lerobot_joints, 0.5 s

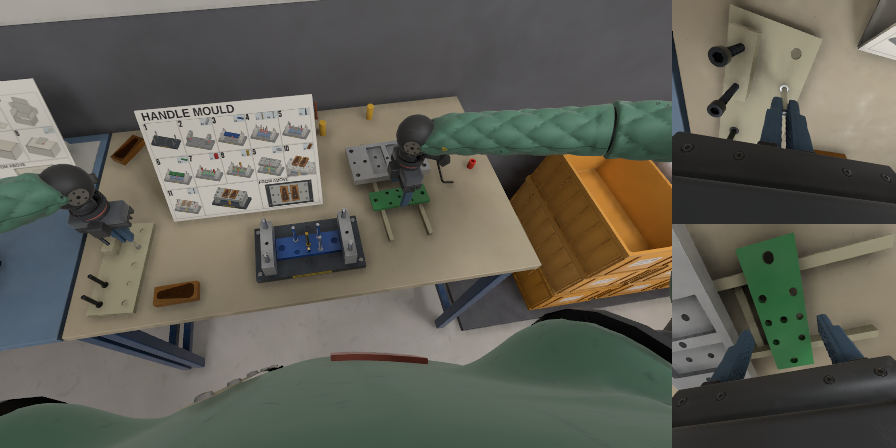R joints 64 55 -97 111 -116 70 -30, 633 -268 910, 1 0 -100, -100 -4 -1, 74. L joints 59 72 -92 113 67 -65 46, 588 448 925, 0 0 -100, 0 -100 0, 6. Torso joints 913. Base. Head -9 60. Camera 129 -9 1655, 49 -8 -87, -15 -99 0
{"right_j1.pos": 63.9, "right_j2.pos": 54.8, "right_j3.pos": -96.8, "right_j4.pos": 111.2, "right_j5.pos": -116.1, "right_j6.pos": 69.6, "right_j7.pos": -30.1, "right_grip.pos": 67, "left_j1.pos": 59.2, "left_j2.pos": 72.1, "left_j3.pos": -92.0, "left_j4.pos": 113.0, "left_j5.pos": 67.3, "left_j6.pos": -65.1, "left_j7.pos": 45.8, "left_grip.pos": 6, "t1.pos": 912.8, "forward.pos": 0.0, "left.pos": 0.0, "turn_left.pos": 0.0, "pan.pos": -8.8, "tilt.pos": 59.6}

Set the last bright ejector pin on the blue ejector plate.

{"right_j1.pos": 63.9, "right_j2.pos": 54.8, "right_j3.pos": -96.8, "right_j4.pos": 111.3, "right_j5.pos": -116.2, "right_j6.pos": 69.6, "right_j7.pos": -30.1, "right_grip.pos": 67, "left_j1.pos": 61.6, "left_j2.pos": 74.5, "left_j3.pos": -89.4, "left_j4.pos": 116.9, "left_j5.pos": 69.9, "left_j6.pos": -69.6, "left_j7.pos": 45.9, "left_grip.pos": 0, "t1.pos": 912.9, "forward.pos": 0.0, "left.pos": 0.0, "turn_left.pos": 0.0, "pan.pos": -8.8, "tilt.pos": 59.6}
